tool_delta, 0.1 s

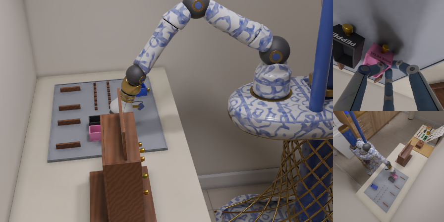R -235 1026 1623, -41 91 -6, 15 0 -99, 8, tips 0 -11 147, 10 7 147, -11 7 147. Base. Camera 1871, -1 50 86, 100 3 0

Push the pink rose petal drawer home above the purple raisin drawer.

R500500500500500500492t500500500i495497499m502498500 B500500500
